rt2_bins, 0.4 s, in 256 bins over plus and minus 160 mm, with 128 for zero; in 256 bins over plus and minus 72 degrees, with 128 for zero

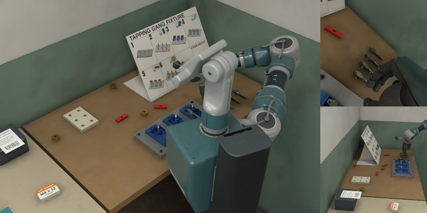R 495 -237 99, -2 -7 -100, 41 -91 5, 17, tips 15 31 124, 24 63 125, 7 62 125, -10 41 65, -22 40 58. Base. Camera -713 475 1159, 72 -30 -62, -38 -92 0

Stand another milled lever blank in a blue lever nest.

0 148 56 112 130 126 129 210 128 128 128 128 128 128 128 128 128 128 128 129 128 127 129 128 128 128
